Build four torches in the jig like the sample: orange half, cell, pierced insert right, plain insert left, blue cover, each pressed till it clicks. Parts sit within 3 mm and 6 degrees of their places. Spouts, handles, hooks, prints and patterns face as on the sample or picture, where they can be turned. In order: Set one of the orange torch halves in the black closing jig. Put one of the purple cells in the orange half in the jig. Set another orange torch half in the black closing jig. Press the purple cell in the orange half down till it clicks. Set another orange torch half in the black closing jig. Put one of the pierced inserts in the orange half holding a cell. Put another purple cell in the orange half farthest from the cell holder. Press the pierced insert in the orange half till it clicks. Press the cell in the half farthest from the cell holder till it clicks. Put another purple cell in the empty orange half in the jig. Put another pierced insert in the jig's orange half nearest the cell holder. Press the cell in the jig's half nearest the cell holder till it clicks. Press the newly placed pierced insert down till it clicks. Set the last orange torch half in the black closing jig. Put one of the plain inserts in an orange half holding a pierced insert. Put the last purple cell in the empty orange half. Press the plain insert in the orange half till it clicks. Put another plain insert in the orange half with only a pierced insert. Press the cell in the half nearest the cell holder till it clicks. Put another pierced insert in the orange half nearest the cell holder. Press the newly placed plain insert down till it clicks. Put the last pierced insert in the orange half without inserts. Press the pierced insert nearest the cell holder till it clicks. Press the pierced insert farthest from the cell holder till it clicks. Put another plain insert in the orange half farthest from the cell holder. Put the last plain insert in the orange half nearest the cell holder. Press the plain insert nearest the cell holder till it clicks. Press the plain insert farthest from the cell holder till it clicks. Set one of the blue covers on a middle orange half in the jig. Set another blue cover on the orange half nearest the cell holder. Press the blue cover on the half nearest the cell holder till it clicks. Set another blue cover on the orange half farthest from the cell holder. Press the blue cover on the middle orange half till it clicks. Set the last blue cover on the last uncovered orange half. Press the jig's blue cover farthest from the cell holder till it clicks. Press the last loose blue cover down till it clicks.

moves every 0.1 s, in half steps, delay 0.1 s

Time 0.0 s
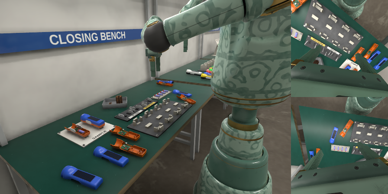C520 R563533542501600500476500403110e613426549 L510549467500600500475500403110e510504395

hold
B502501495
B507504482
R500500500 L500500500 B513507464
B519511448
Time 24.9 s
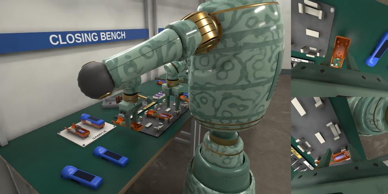C520 R534599471498600500555501417053e565549536 L481598428495600502446499416038e468527358

R562506597502586501500e594486574 L558486533498504496500
R563506595502588501500e603482566 L560492534498504496500
R563504595502588501500e611476559 L560494534498504496500
R561504594502586501500e617472551 L558498536498504496500
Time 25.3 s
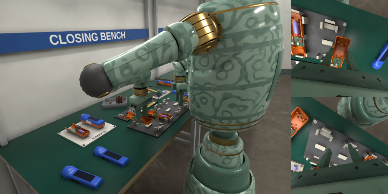C520 R547600491498600502496502400053e587546551 L493596435498600501444499417038e465530369

R560506595502586501500 L557506532498504496500
R560506595502586504500 L540512524
R560506593502584504500 L521516512
R553508582502578504500 L508512503498500499500
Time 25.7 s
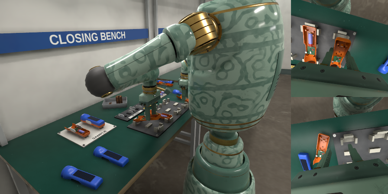C520 R559601510497600504439501421053e612537558 L501599440500600499443499418038e465534379

R544512567502568504500 L503504500
R528518542500548503500
R514520521500530503500
R502512507500514500500
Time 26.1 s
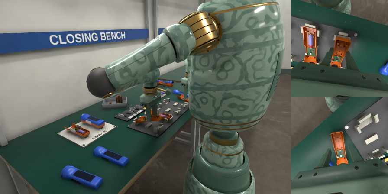C520 R566605520497600505414500449053e624531558 L502599440500600499442499418038e465535379

R502504501
hold
hold
hold
R498510499 L500502500505500504500
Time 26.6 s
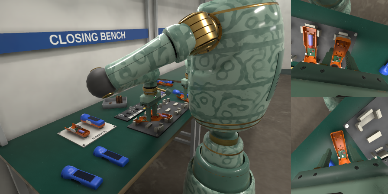C520 R566605520497600505413500451053e624532558 L502599440500600499442499418038e465535379

R497522498 L500504500508500506500
R497528498 L500506500511500511500
R498526499502498501500 L497510500513500515500
R500518500 L497514500514500518500
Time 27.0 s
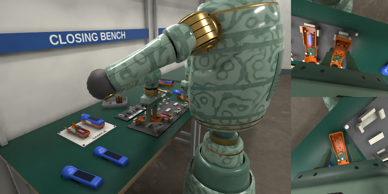C520 R565610520497600506413500451053e623534557 L501600440494600505443501418038e466537377

R500510500500500500477 L499514502512500517500
L500508500509500512500
L500504500505500507500
hold
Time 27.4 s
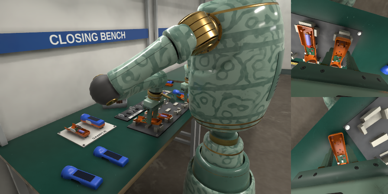C520 R565612520497600506413500450038e623535557 L501603441484598512442501418038e468540375

hold
hold
R501500498500500500490
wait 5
L501504498502500504500
L501508498504500508500
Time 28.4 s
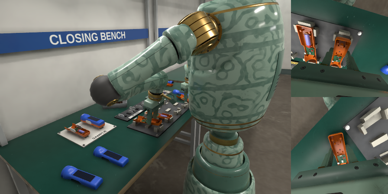C520 R565612520497600506413500450038e623535557 L501603441484598513442501418038e468540375

L500510500505500509500
L502512501505500509500
L503512500505500507500
L501510498503500505500
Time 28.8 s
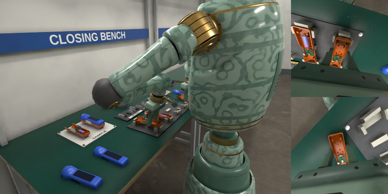C520 R565612520497600506413500450038e623535557 L501605440477596516443500418038e470543375

L501510498
L500510500502500501513
L500504500500500500500
L500502500
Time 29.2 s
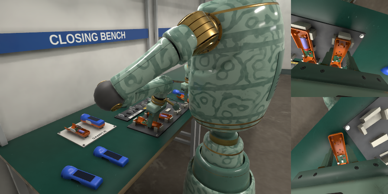C520 R565612520497600506413500450038e623535557 L501607440475595517443500418050e471544375

hold
hold
hold
R500484500 L500484500
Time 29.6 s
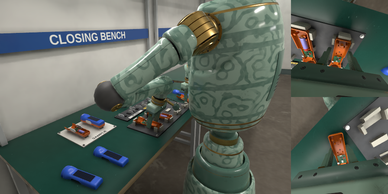C520 R565612520497600506413500450038e623535557 L501607440475595517443500418051e471544375

R498466499 L496468502
R490448490500496500500 L478464516500500497500
R480440474500490500500 L457472532497500495467
R463450456498484499500 L437484547493500492500
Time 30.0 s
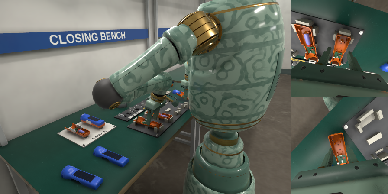C520 R564604518497600506414500449038e621533558 L498601443476596517443500418051e468540376

R448468439497480498500 L432494554491502488500
R440482430498478496500 L430498554491502488500
R440490427498478496500 L428498553491502488500
R440494427497478498500 L430498554491500488500
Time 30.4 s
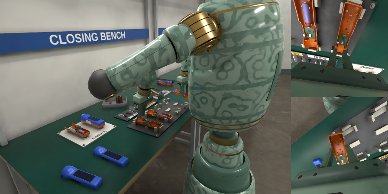C520 R553598506498600504422501437038e601541556 L484600453484598511442499419018e465535383

R440494427496478499500 L430498554493500487500
R440494427497478500500 L428498556493502487500
R440496430498478499500 L430500554491502488500
R443500433498480499500 L435504551493500489500
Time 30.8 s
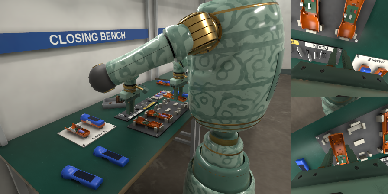C520 R541597491499600502433501426038e579545549 L469600465494600505441500419018e464533393

R452506442496484499500 L445510544495500491500
R470512461497488500500 L463516527497500495500
R485516480497492500500 L482518514497500498500
R496512492 L495512503
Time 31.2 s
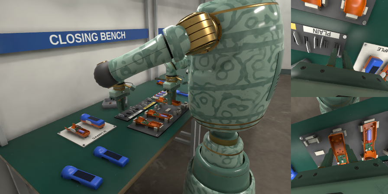C520 R532599481500600501442501419038e570547542 L459602473500600500441501419018e466534402

hold
hold
hold
hold
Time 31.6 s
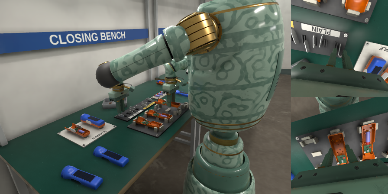C520 R531600481500600500442500418038e571548542 L459603473501600500441500419018e466534402

hold
hold
R500510503502498501500 L500508500502496501500
R502520504502496501500 L500516500500492503500
R502524504 L500522500499492502500
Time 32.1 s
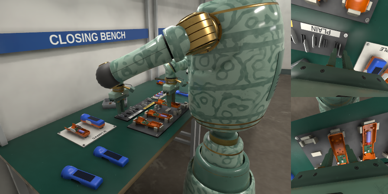C520 R532602481500600501444500417038e572549541 L459605473500600500443500418018e466535402

R500520503 L503520500500496500500
R500516500 L503514500
R500514500 L500506500
R500514500 L500502500
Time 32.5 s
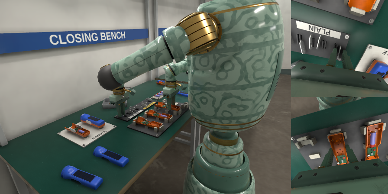C520 R531606482499600501444500417038e573551540 L459608473500600500445500417018e467537403

R500514500 L502500501500500500482
R500512500
R500508500500500500513
hold
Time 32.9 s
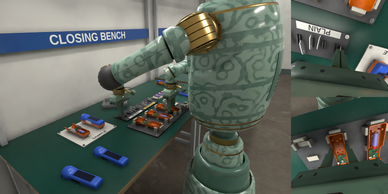C520 R531608482499600501444500417040e574552540 L459608473500600500445500417001e467537403

R500500500
hold
hold
hold
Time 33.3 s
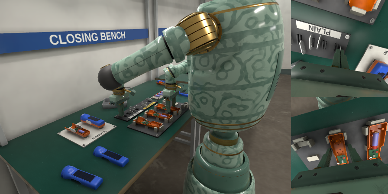C520 R531608482500600501444500417051e574552540 L459608473500600500445500417001e467537403

R500482500 L501484498
R499468504500498500509 L504468498
R493464528500486500500e505478519 L521454499
R488470554500474500500e521478529 L544452496
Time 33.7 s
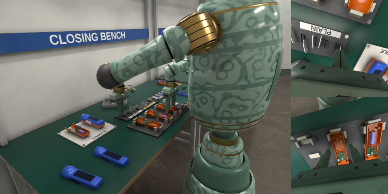C520 R531603484500600501447500415060e573549542 L461603473500600501445500417001e466534402

R482482578500458500500 L568462495
R478492590500444500500 L583478494500502500500
R476498596500438500500 L593490494
R476498596500436500500 L593494494498502499500
